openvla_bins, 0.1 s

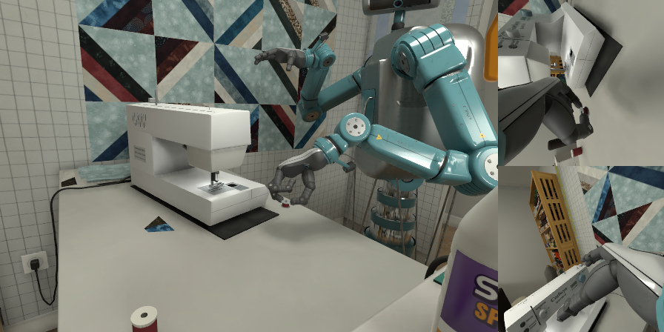R 79 -338 908, -54 58 -61, -84 -40 36, 96, tips 15 -12 123, 21 106 124, 4 106 125. L 80 85 612, -32 89 -33, 88 15 -46, 7, tips 18 -31 107, 18 -62 108, 6 -44 66. Camera 323, 3 -97 -25

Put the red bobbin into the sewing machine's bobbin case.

128 128 128 128 128 128 255 128 128 128 128 128 128 128 128 128 121 120 143 128 141 132 0 128 128 128 128 129 126 128 127 127
